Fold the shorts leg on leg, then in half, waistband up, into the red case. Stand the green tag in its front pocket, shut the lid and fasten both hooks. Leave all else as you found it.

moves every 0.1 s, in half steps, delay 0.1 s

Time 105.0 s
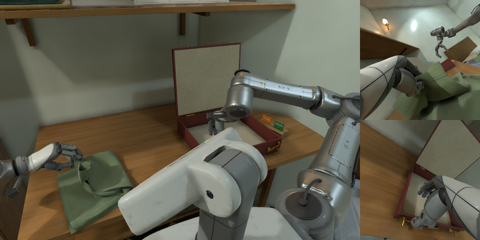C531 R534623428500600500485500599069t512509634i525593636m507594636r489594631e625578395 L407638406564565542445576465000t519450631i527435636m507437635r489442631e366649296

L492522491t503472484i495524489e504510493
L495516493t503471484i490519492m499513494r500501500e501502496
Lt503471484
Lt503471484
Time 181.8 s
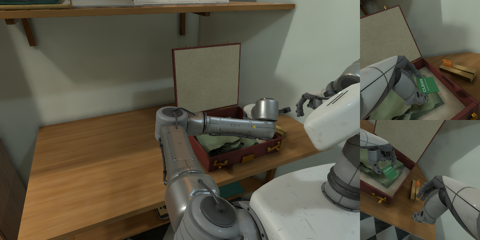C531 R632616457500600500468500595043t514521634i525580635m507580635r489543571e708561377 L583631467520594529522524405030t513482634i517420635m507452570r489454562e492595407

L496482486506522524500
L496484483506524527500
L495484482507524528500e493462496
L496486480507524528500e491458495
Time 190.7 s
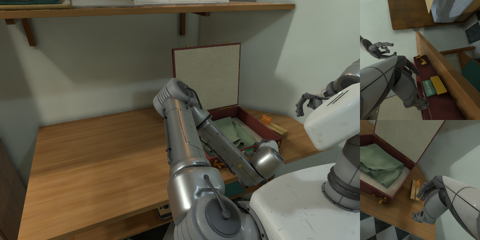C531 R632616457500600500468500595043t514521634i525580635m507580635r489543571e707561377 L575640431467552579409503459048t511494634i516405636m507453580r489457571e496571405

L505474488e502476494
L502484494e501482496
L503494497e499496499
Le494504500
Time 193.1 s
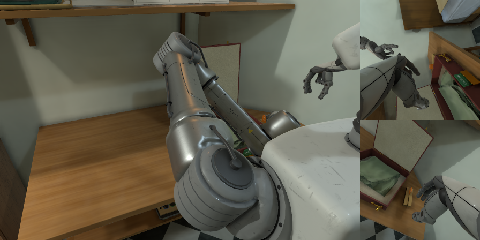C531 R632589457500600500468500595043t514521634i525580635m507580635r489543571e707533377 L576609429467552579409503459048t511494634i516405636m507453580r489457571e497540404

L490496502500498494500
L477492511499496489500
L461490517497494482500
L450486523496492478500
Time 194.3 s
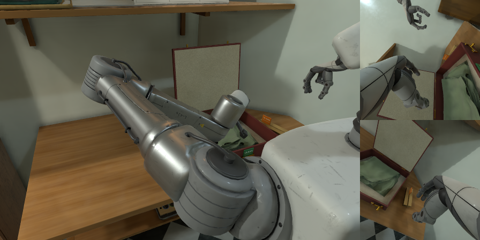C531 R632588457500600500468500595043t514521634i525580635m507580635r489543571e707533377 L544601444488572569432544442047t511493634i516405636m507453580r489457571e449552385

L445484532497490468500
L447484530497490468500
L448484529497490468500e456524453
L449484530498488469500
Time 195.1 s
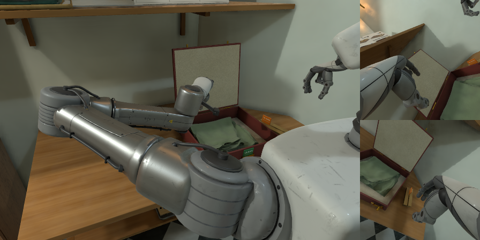C531 R632589457500600500468500595043t514521634i525580635m507580635r489543571e707533377 L523595457513576564467564430046t512492634i516406636m507453580r489457571e432561367

L456486528497488468500t500497500i500503500m500500499r501500500
L459484528498488469500t500501500i500499500m500500501r500500501e488526484
L459484528498490469500
L458486527495490469500t500501500i500499500
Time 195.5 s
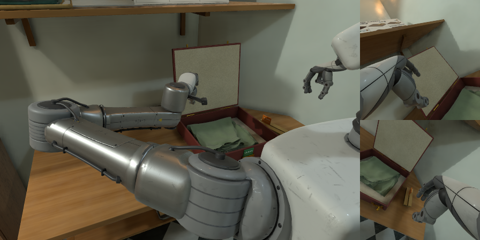C531 R632589457500600500468500595043t514521634i525580635m507580635r489543571e707533377 L514591464526573563489567426043t512490634i516408636m507453580r489457572e428567361

L458486527495490469500
L459484525497488468500i500501500
L459486525497488468500t500499500i500502500m500500499r500500499
L462488525498490469500t500495500i500506500m500500497r500500497
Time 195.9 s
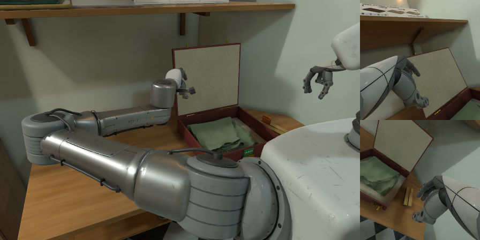C531 R632588457500600500468500595043t514521634i525580635m507580635r489543571e707534377 L504588470539568562511564424044t512491634i516408636m507453581r489457572e426572357

L463486526498490469500t500499500i500501500m500500499r500500499
L463486526495488469500t500498500i500503500e501520499
L466488526495488469500t500501500i500498500m500500502r500500502e504518504
L470486524497490468500i500499500m500500501r500500501
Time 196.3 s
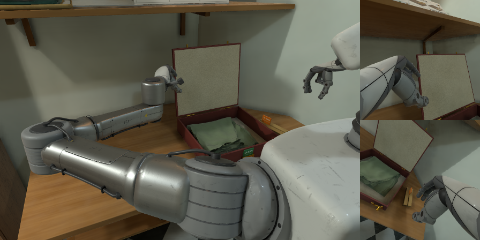C531 R632588457500600500468500595043t514521634i525580635m507580635r489543571e707533377 L495585477550558564535554423040t512488634i516412636m507453580r489457571e425579355

L472488526497490468500t500499500
L472490526497488470500t500500501
L476488527495488469500t500499500i500502500
L479488527495488469500t500496500i500506500m500500498r500500498
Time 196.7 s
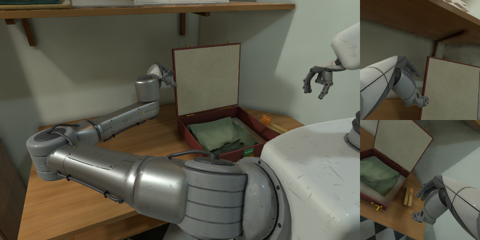C531 R632589457500600500468500595043t514521634i525580635m507580635r489543571e708533377 L489583482557548566550543425040t512488634i516411636m507453580r489457571e427583356

L482488529497488468500t500500499i500501500m500499500r500500501
L485490529497488468500t500502500i500500499m500500501r500500501
L488492529495488469500t500499500i500498500m500500501r500500501e520520526
L489490530497488470500t500499500i500501500e521516527
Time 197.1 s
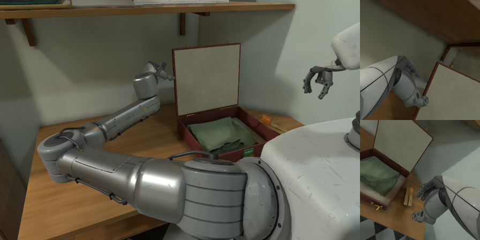C531 R632589457500600500468500595043t514521634i525580635m507580635r489543571e707534377 L485580490562536569565525428039t512488634i516413635m507453580r489457572e430588360

L493490532497490470500t500501500
L493492532495490469500t500496500i500507500m500500498r500500498
L493492532495488469500t500501500i500501500m500501500r500500499
L493490532495488469500t500497500m500500501r500500501
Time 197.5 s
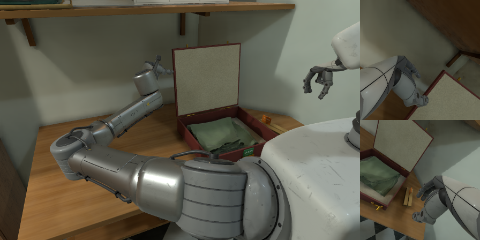C531 R632589457500600500468500595043t514521634i525580635m507580635r489543571e708533377 L482578497564523573574506433034t513486634i516417635m507453579r489457570e434591365

L496492529497490470500t500499500i500501500m500500501r500500501
L496494526497490473500t500496500i500506500m500500497r500500498e537534530
L498496520497492482500t500499500i500499500m500499500r501500500e533528526
L502496513498494487500t500499500i500497500m500500501r500500501
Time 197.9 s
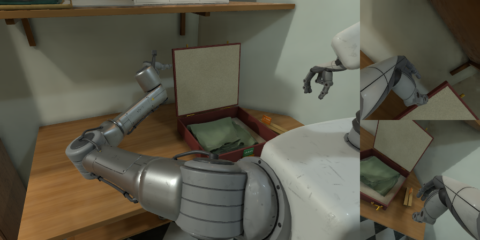C531 R632589457500600500468500595043t514521634i525580635m507580635r489543571e708534377 L481577504562511577578486439031t513483634i516419635m507453579r489457570e441598372

L503494505
L501496499500498497500
hold
hold
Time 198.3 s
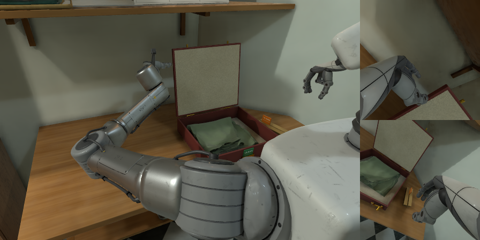C531 R632589457500600500468500595043t514521634i525580635m507580635r489543571e708533377 L480576505562510578578483440033t513483634i516415635m507453580r489457572e442598373

hold
hold
L506498500
L506496500
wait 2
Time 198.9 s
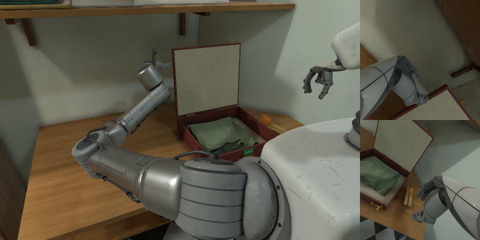C531 R632589457500600500468500595043t514521634i525580635m507580635r489543571e708533377 L481576506562510578578483440033t513483634i516415635m507453580r489457572e443598373

hold
L510498501i500501500
L519498503t500499500
L527500508501500501500t500496500i500504500m500500499r500500499
L535500512t500499500i500501500m500499500r500500499
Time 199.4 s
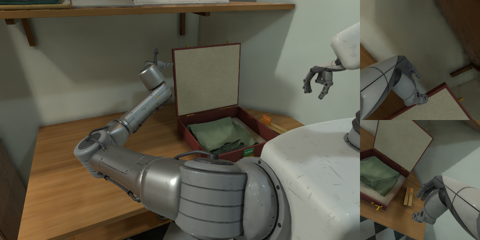C531 R632588457500600500468500595043t514521634i525580635m507580635r489543571e708533377 L483576506562510578578484440032t513483634i516416635m507453580r489457572e444598374

L541500515t500499500i500502500m500499500
L541500515t500494499i500506499m500500498r500500499
L539500513t500498500i500502500m500501500r500500501
L538498512t500497500i500504500m500501500r501500500
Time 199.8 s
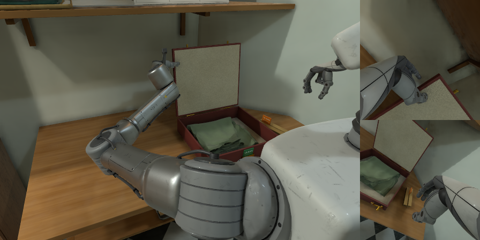C531 R632589457500600500468500595043t514521634i525580635m507580635r489543571e708533377 L491576510562510578579484440025t514478634i516421635m507453579r489457570e449600379

L530498508t500501500i500498500m500500501r500500501
L522498506t500501500i500499500
L511498502
hold
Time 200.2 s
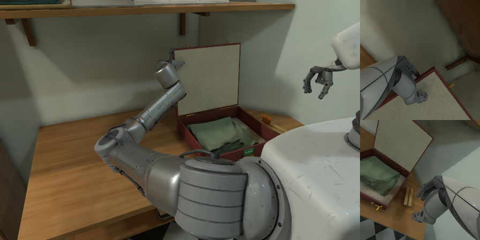C531 R632589457500600500468500595043t514521634i525580635m507580635r489543571e708533377 L496576512562509578579484440026t514479634i516420635m507453580r489457571e454601382

hold
L502498494501502501500t500499500i500501500
L504498490503504500500t500496500i500504500r500500499
L506496484506506500500t500499500i500501500r500500499
L510494480509506502500r500500501
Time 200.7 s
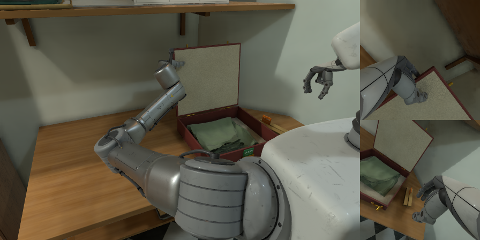C531 R632589457500600500468500595043t514521634i525580635m507580635r489543571e708533377 L497576511563509578578485439024t514477634i517421635m507453580r489457571e454602381

L510494477510506504500r500500501
L511496475510506504500
L511496472513508503500
L512498471513510503500
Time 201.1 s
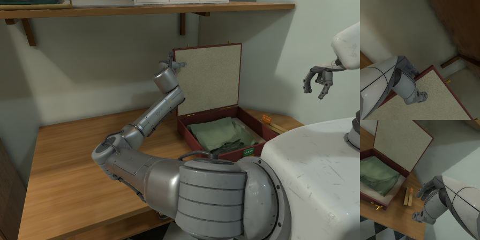C531 R632589457500600500468500595043t514521634i525580635m507580635r489543571e708533377 L498575507566505575575491435025t514477634i517420635m507453580r489457572e452606378

L515496468514510505500e510542482
L515498465516510506500i499501500e512544481
L516500464516510506500e506536478
L515500465514510505500
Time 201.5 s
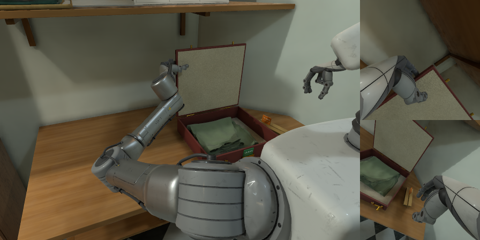C531 R632589457500600500468500595043t514521634i525580635m507580635r489543571e708534377 L501575500571500570570501429025t514477634i516420635m507453580r489457572e452614373

L515500465516510506500i500502500
L515502465515512508500
L515504465515512508500
L515504465515512508500
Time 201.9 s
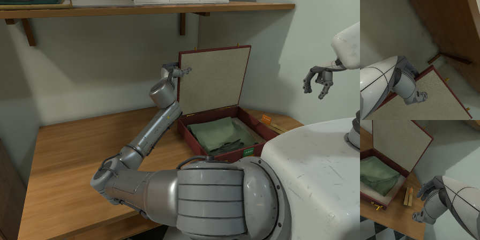C531 R632589457500600500468500595043t514521634i525580635m507580635r489543571e708533377 L504576492576497565565512425024t514477634i516421636m507453580r489457572e452620368

L516506466515510508500
L516506466515510508500i500501500
L514506467515512508500i501500500
L514508467515512508500
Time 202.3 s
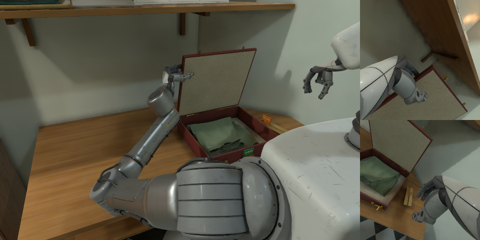C531 R632589457500600500468500595043t514521634i525580635m507580635r489543571e707533377 L507577484582494557556526421024t514477634i516421636m507453580r489457572e452626362

L514510467513512509500
L515510468513512509500i499500500
L514510469513512509500
L514512469512514511500
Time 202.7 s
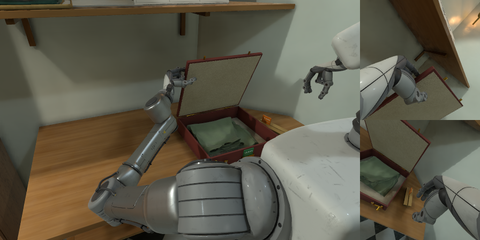C531 R632588457500600500468500595043t514521634i525580635m507580635r489543571e707533377 L510579477586495550548536420024t514477634i517421636m507453580r489457572e452629358

L514512472512514511500
L513512474512512511500
L511510478510510509500
L510508482507508507500
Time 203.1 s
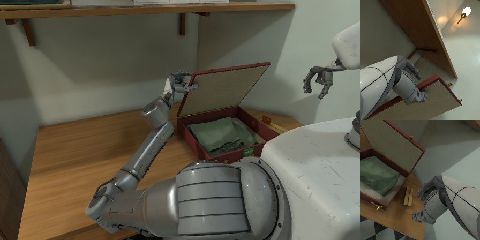C531 R632589457500600500468500595043t514521634i525580635m507580635r489543571e707533377 L513583470591498541537548420025t514478634i516420636m507453580r489457572e451631354

L506504490
hold
hold
L505502494502502504500t500499500
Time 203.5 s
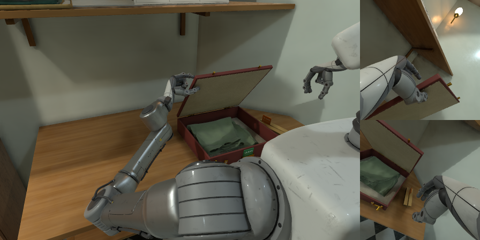C531 R632589457500600500468500595043t514521634i525580635m507580635r489543571e707533377 L513584468592499538534550420025t514478634i516420636m507453580r489457572e451631354

L508506488506504508500
L509510481508508509500
L511512478509510511500t500498500
L511516475511510512500
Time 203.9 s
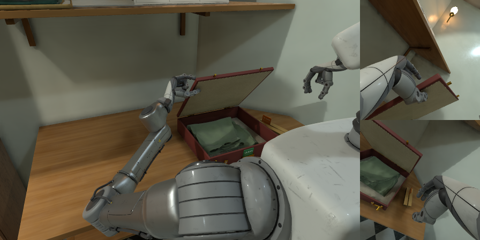C531 R632589457500600500468500595043t514521634i525580635m507580635r489543571e707533377 L515586465594503535527556422025t514478634i516420636m507453580r489457572e449631352

L513518474512512513500e498502496
L514518472512512513500e500502497
L514520472511512515500e497500497
L514522472511512515500e496496496
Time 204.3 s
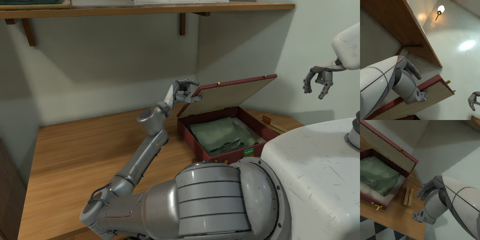C531 R632589457500600500468500595043t514521634i525580635m507580635r489543571e707533377 L517590460596508528517564425025t514478634i516420636m507453580r489457572e449631351

L514524472512512516500
L514526472514510518500
L513528474514510518500
L513528474511512518500
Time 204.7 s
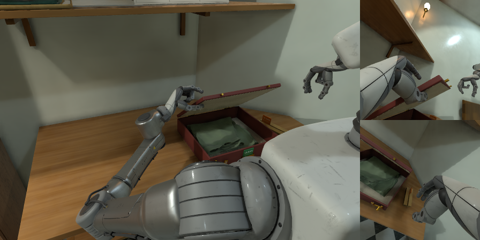C531 R632589457500600500468500595043t514521634i525580635m507580635r489543571e707533377 L520596454596518522503572430025t514478634i516420636m507453580r489457572e447631348

L514528475511510518500
L513528477513510519500
L513530477513510519500
L511530478512508516500
